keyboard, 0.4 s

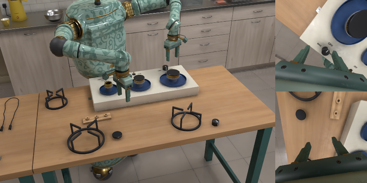R -99 788 1216, -1 100 0, -57 -1 82, 66. L 190 795 1662, 0 100 0, -74 0 -68, 70. Base. Camera 947, -2 53 85, 100 4 0

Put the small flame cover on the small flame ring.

R> a23 f25 s80
